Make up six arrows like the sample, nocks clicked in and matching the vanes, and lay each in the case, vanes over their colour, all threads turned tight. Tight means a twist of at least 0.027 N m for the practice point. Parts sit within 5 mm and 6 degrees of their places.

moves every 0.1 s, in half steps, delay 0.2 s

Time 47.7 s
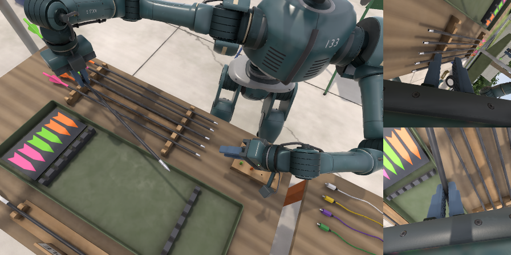C560 R432625361500600500575500566007e460600424 L539643317436569534430430512020e646625312

R500500500500568498500 L576566505451522429500
R500500500500570498500 L559546503465518445500
R500500500500570500500 L536528501478512465500
R502500500500570500500 L518514501489506481500
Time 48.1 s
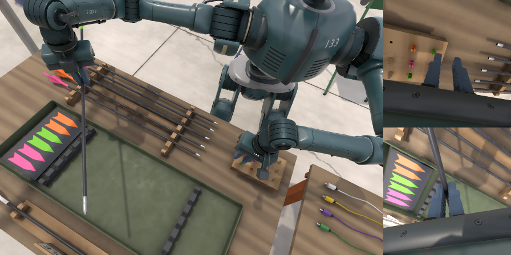C560 R432625361500600500598500518007e460601423 L556659318488599506411486542020e639608308

R500500500500570500500 L504504501
R500500500500570500500
R500498500500570500500e502508498
R500498500500570500500
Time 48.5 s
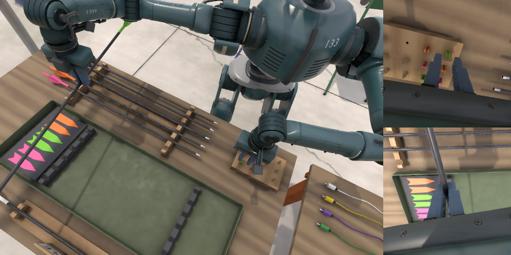C560 R432625362500600500593500464007e460600424 L560661318500600499411500546020e635605308

R500500500500570500500
R500502500500570500500
R500500500500570500500
R500498500500570500500
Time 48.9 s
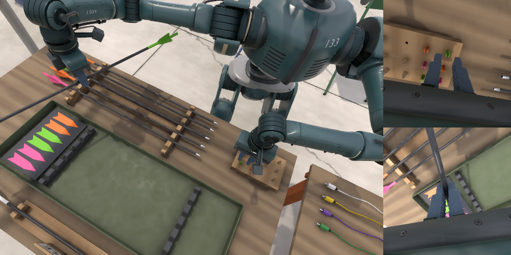C560 R432625361500600500561500421007e460601423 L560661318500600500411500546020e634605308

R500500500500570500500
R500500500502570500500
R500500500502570500500
R500500500500568500500e499504496
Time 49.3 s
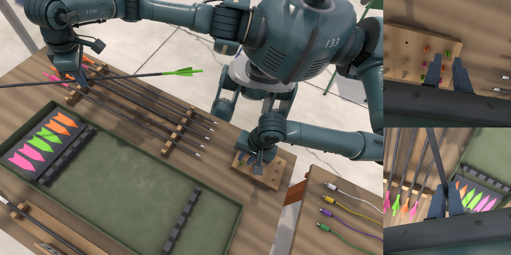C560 R432625362500600500511500401007e460601424 L560661318500600500411500546020e634605308

R500500500500562500500
R500500500500546500500
R502500500500530500500
R500500500500514500500
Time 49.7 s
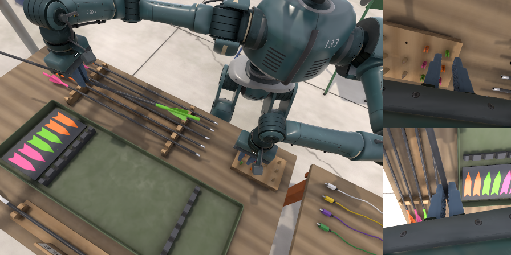C560 R432625361500600500462500407007e460601423 L560661318500600500411500546020e634605308

hold
hold
hold
L500506500
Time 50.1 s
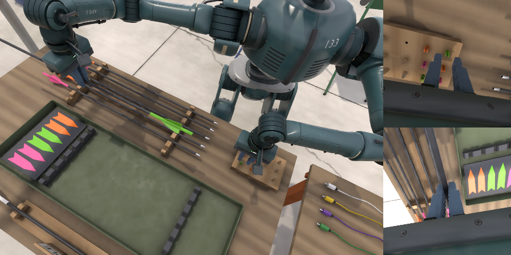C560 R432625361500600500454500411007e460601423 L560661318500600500411500546020e634605308

L500512500
L500520502
L500528502
L500530500
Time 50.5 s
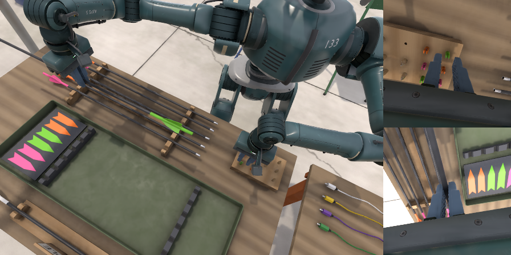C560 R432625361500600500454500411007e460601423 L560663318500600500411500546020e634606308

L500526500
L500520502
L500512500
L500506498
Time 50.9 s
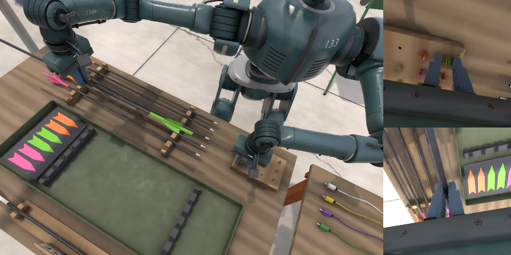C560 R432625361500600500454500411007e460601423 L560669318500600500411500546020e634609309

L500502500
R500500500500502500500
L500500500500500500480
hold
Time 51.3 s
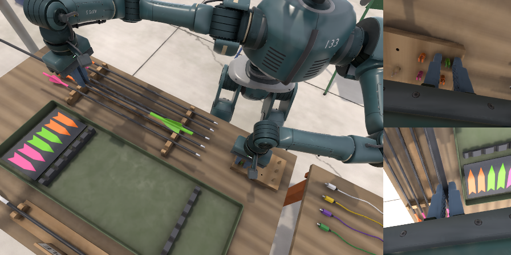C560 R432625361500600500454500411007e460601423 L560671318500600500411500546020e634610309

hold
hold
hold
hold
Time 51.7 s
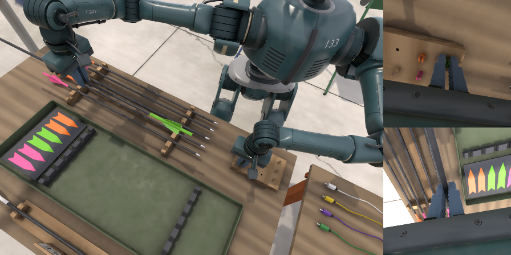C560 R432625361500600500453500412007e460601423 L560671318500600500411500546007e634610309

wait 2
L500492500
L500482500
L500468500
L498458500502498502500
L490456500508488511500
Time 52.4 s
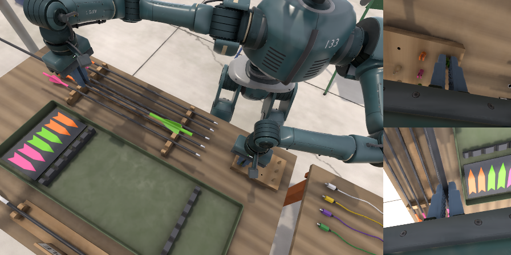C560 R432625361500600500453500412007e460601423 L560669318500600500411500546007e634609309

L481456497515476520500
L471458496525462531500
L461458496532450538500
L457458494540448538500
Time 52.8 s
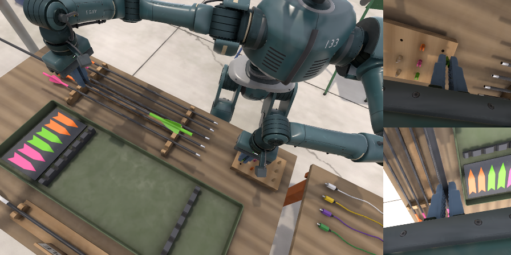C560 R432625361500600500453500412007e460601423 L558659318491599505408490538007e637606308

L456458492544450538500
L456456492550452537500
L458454492554456534500
L460454492557460532500
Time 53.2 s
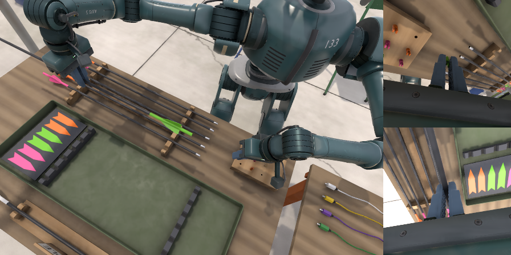C560 R432625361500600500453500412007e460601423 L548650317458588523409459493007e645614309

L460452492563462531500
L462450492567466526500
L462450492566474524500
L462450492569478526500
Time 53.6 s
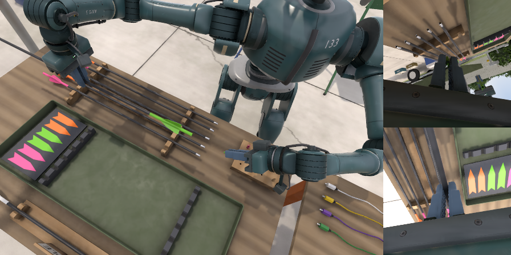C560 R432625361500600500453500412007e460601423 L539639315429559538431453445007e649625312

L464452489570482524500
L465456493564490521500
L462464500551494517500
L457476511532496511500
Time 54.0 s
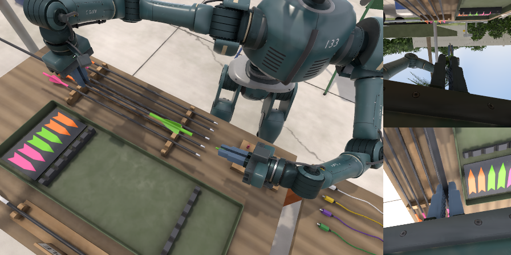C560 R432625361500600500453500412007e460601423 L531628312414521546450480415007e644636317

L456488519515498506500
L466496517
L477500512
L489500506
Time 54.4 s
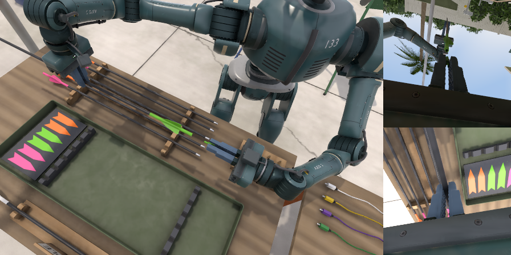C560 R432625361500600500453500412007e460601423 L522622314411500546454500411007e636640321

hold
hold
hold
L498500500496502503500
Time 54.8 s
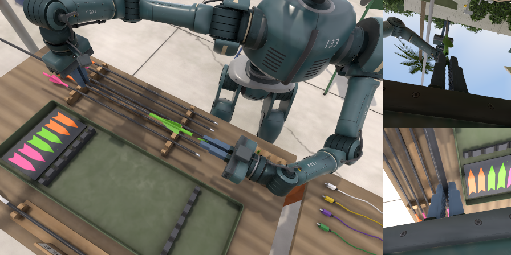C560 R432625361500600500453500412007e460601423 L519622316411500546454500411007e633640322

L494500503489502506500
L493500505483500509500
L493500505481498509500
L491500505479500511500
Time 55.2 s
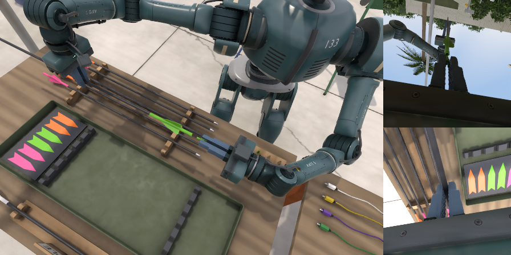C560 R432625361500600500453500412007e460601423 L518622316412500547453493412007e632640322

L491498505479500511500
L490498503487500508500
L492500503494500503500
L493502505
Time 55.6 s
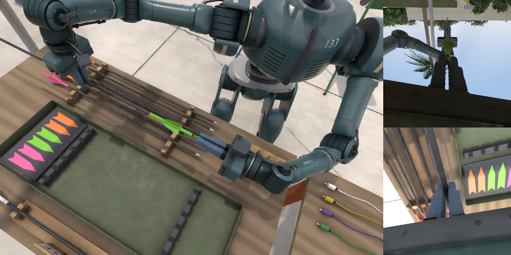C560 R432625361500600500453500412007e460601423 L516622317411500547455477414007e630641323

L491500505
L491500505
L493500505
L494500503
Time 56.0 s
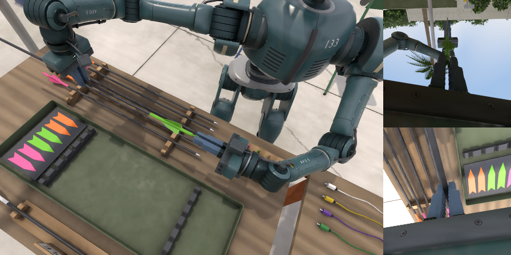C560 R432625361500600500453500412007e460601423 L514622318411500547455475414007e629641323

L494500503
L494500503
hold
hold
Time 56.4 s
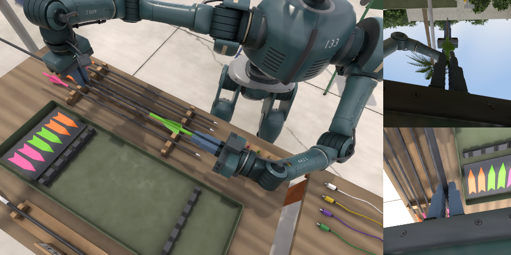C560 R432625362500600500453500412007e460601423 L513622319411500547455475414007e628640324

L498500502
L497500505
L493500505
L489500508
R504498497 L487498508
L487498510
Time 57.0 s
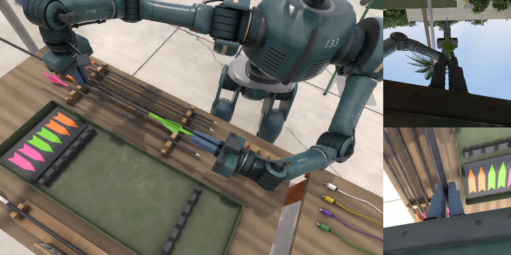C560 R431625362500600500453500412007e460601423 L512622319411500546455476414007e627640324

L488498512
R507500495500498500500 L486500512
R507500495
hold
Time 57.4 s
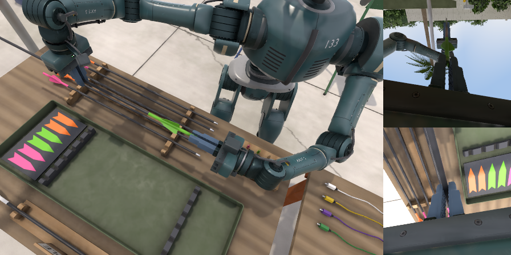C560 R431625362500600500453500412007e460601423 L511622319411500546455476414007e627640324

hold
L492496511
L494496511
L497498507
L501498504
L504498501
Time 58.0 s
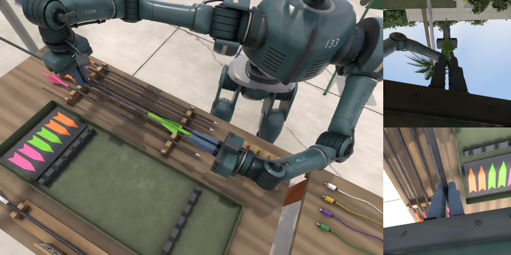C560 R431625362500600500453500412007e460601424 L511622319411500546455476414007e627640324

L508500499
L508500497
L505500495
hold
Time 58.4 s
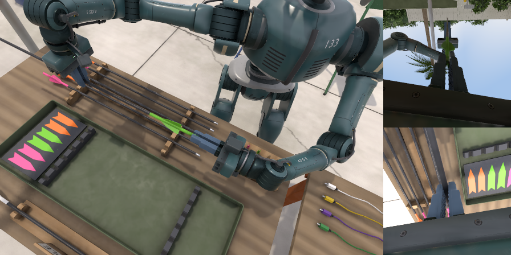C560 R432625361500600500454500411007e460601423 L513622319412500547455475414007e628640324

hold
L504500497
hold
L504500497500500500513
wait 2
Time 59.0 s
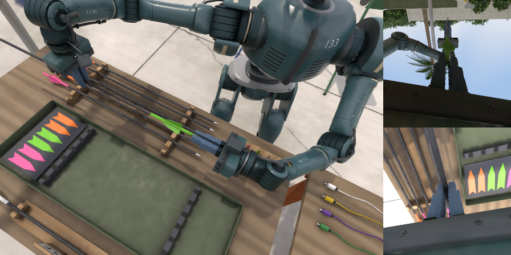C560 R432625361500600500454500411007e460601423 L513622319412500547455475414007e628640323

hold
L502500500
L511500494
R500500500500498500500 L524502486
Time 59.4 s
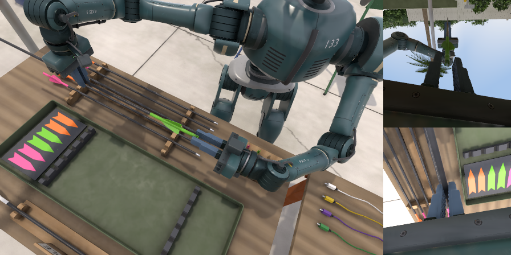C560 R432625361500600500453500412007e460601423 L513622319412500547455475414020e628640323

R501500496500488500500 L543504479503500495500
R504502489500476500500 L557506475510498486500
R507504481500458500500 L558516481523496468500
R508506474500442502500 L551526492539494450500
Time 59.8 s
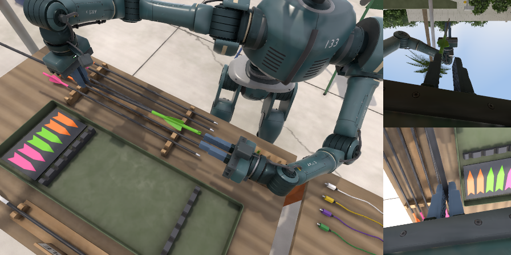C560 R432626361500600500459500409007e460601423 L521622315411502546454479414020e633641322

R509508468500432502500 L546532499549490438500
R512508462498428500500 L547536503554484429500
R514510459500428500500 L547538505554476427500
R514510457500428500500 L547538505554470427500
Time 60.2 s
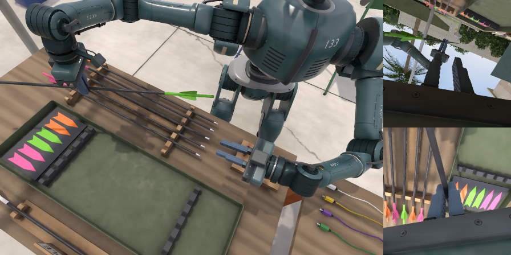C560 R434627354500600500505500400007e459599420 L532629314413523544461524411020e647635317

R515510453500426500500 L547538503552464429500
R517512451498428500500 L549538503548458430500
R517512449498428500500 L549536503544452433500
R516512447500426500500 L549536503542446433500
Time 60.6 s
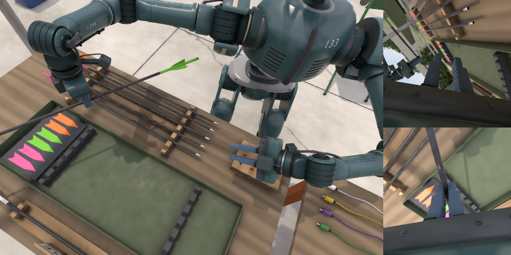C560 R437629344500600500558501419007e458596414 L543637315424551539508568427020e657620311

R518514445500428500500e500478458 L549536503539440435500
R520514444500428500500e500476458 L551534502535436438500e507444493
R520512444498426500500 L551534504529432441500
R519512440498426500500 L553536502525428441500
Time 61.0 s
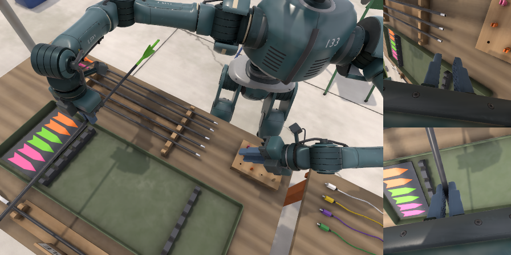C560 R441632332500600501593500462007e458592405 L554645315441575529567566466020e661604308

R519514438500426500500 L551532502520424446500
R521516438500426500500 L551532502517420449500
R521516438498428500500 L553532502511418452500
R521514436498428500500e514488445 L553530502505418453500
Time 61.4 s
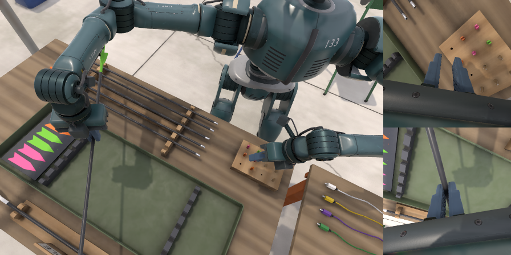C560 R446635319500600501598500519007e459588394 L566653316464591517592532522020e661593308

R522514434498426500500e517490439 L551528500500418458500
R523518436500428500500e521496438 L549526501495422464500
R520530444500438500500e520504446 L536520501494440473500
R513544455498450500500e515512455 L522512501495462483500
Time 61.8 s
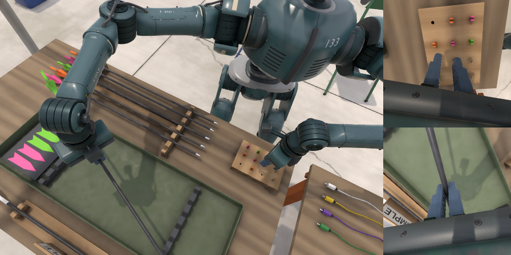C560 R451639305500600500573500569007e462586381 L577659317489599505567504574020e656584308

R508566472498470500500e510518470 L510506500497482492500
R504582487500488500500
R501584496500496500500
R500574500 L500498500500500500500
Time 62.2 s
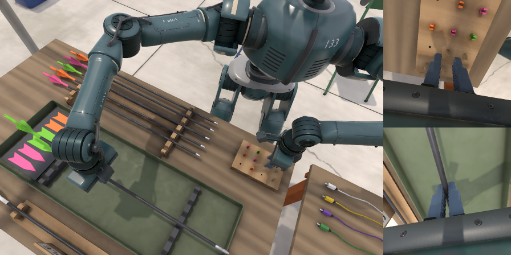C560 R454651297500600500548500588007e466588370 L582662317500600500547500588020e652581308

R498550502
R500528500
R500512500
hold
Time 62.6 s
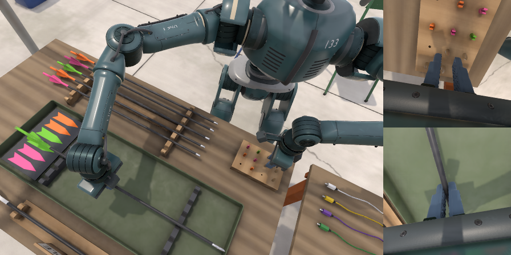C560 R454665296500600500547500588007e466594369 L582661317500600500547500588020e652581308

hold
hold
R500504500
R498510498
R496518499
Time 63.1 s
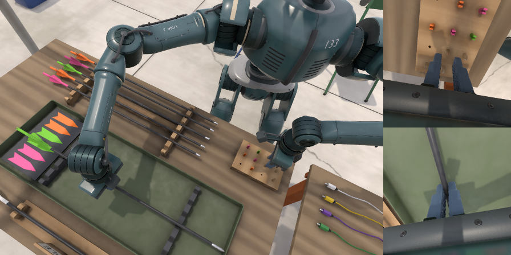C560 R454666296500600500547500588007e466595368 L582661317500600500547500588020e652581308

R496522499
R498522500
R500520500
R500514500
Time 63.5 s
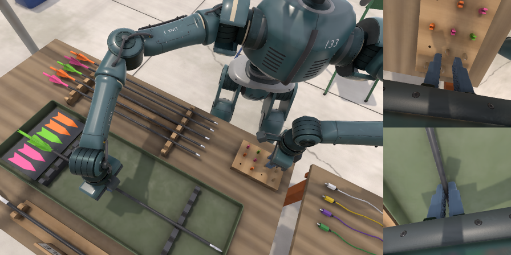C560 R453670296500600500547500588007e467597367 L582661317500600500547500588020e652581308

R500508500
R500504500
hold
hold
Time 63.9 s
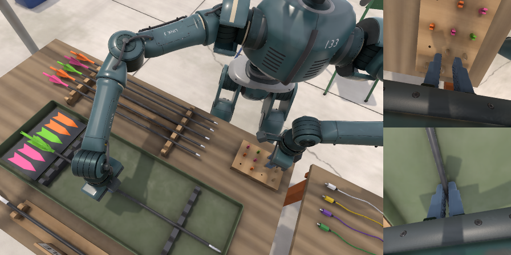C560 R453673296500600500547500588007e467598367 L582661317500600500547500588020e652581308

R500500500500500500515
hold
hold
hold
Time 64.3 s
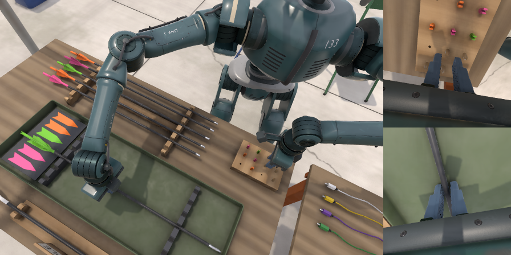C560 R453673296500600500547500588018e467598367 L582661317500600500547500588020e652581308

R500498500
R500488500
R500474502
R499456504
R498444512
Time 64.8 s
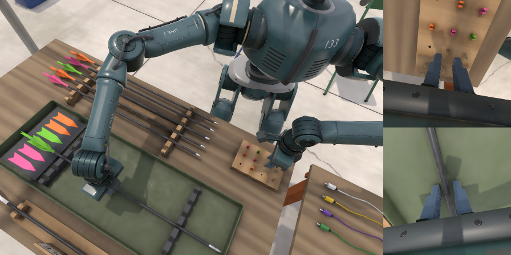C560 R453672296500600500547500588022e467598367 L582661317500600500547500588020e652581308

R496452537
R492468564
R490484591
R490498605
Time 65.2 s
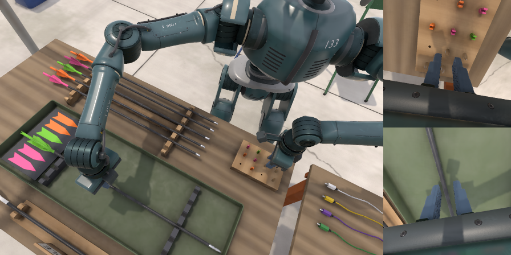C560 R452662300500600500547500588022e464594373 L582661317500600500547500588020e652581308

R489502611
R487504613
R487504611
R487502611
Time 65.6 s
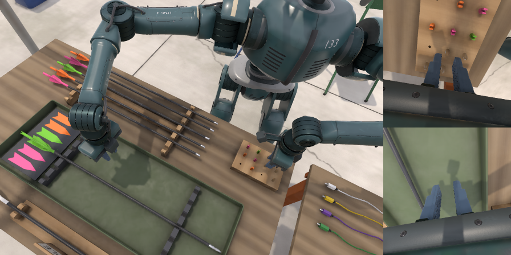C560 R450660322499600500547501588022e458595396 L582661317500600500547500588020e652581308

R489502611
R488506607
R490512595e529522587
R492518578e526522565
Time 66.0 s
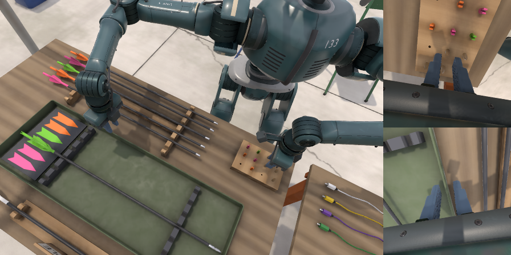C560 R447661347499600499547501588022e459599421 L582661317500600500547500588020e652581308

R496516551
R497512533
R498506514
hold
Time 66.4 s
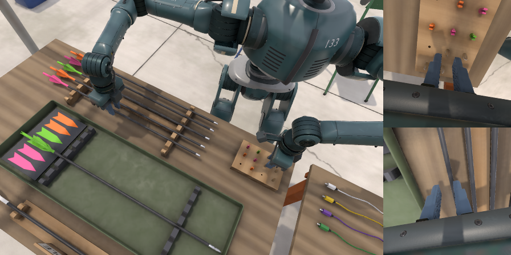C560 R445664365500600500547500588022e465603437 L582662317500600500547500588020e652581308

hold
hold
R500510498 L498506502
R500520498500498500500 L498512502
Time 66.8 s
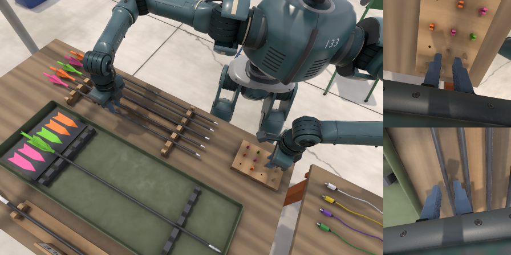C560 R445664367500600500547500588022e466603438 L582661317500600500547500588020e652581308

R500530500 L498520500
R500536498 L498526500
R498532500 L500530500
R498520500 L500528500
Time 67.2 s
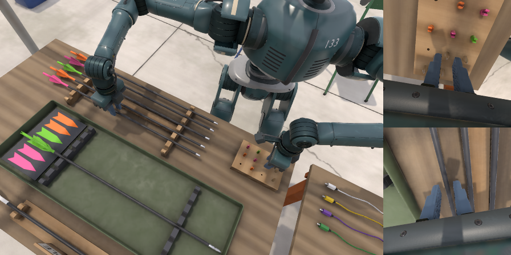C560 R445670366500600500546500589022e465602437 L581665317500600500547500588020e651582308

L500520500
L500512500
R500500500
hold
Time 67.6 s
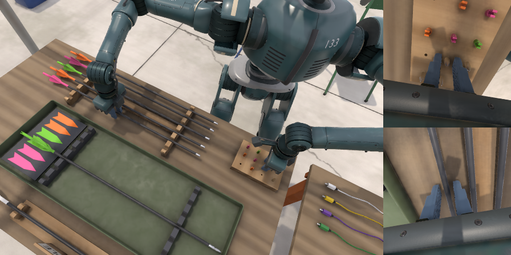C560 R444673366500600500546500589022e465602436 L581670317500600500547500588020e650586307

R500500500500500500478 L500500500500500500480
hold
hold
hold
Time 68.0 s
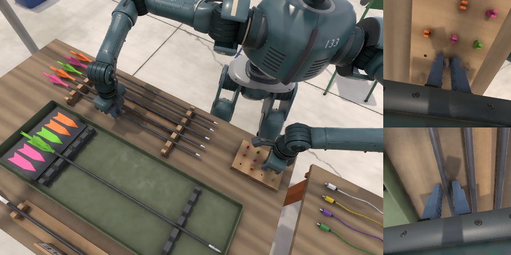C560 R444673366500600500546500589014e465602436 L581670317500600500547500588009e650586307

hold
hold
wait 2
R500492500 L500492500
R500482500 L500484500
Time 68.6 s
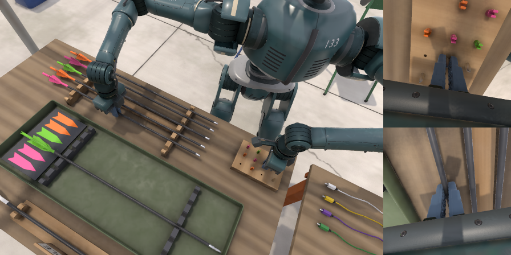C560 R445673366500600500547500588007e465602436 L581670317500600500547500588007e650586307

R500468500e503506504 L500470500
R498456500e503506504 L498460500502496502500
R493442497e500502500 L486456498507486509500
R487432494e497502492 L473458498513476516500
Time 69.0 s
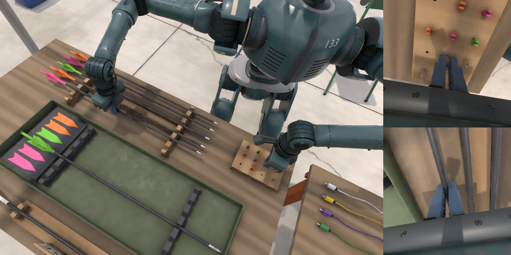C560 R444668366500600500546500589007e465602437 L581666317500600500546500589007e651584308

R478422491e494502487 L457460498520462525500
R472414488 L443462499529450532500e521480505
R470412488 L439466499536446535500e504442514
R470408488 L436462494540444534500e498440514
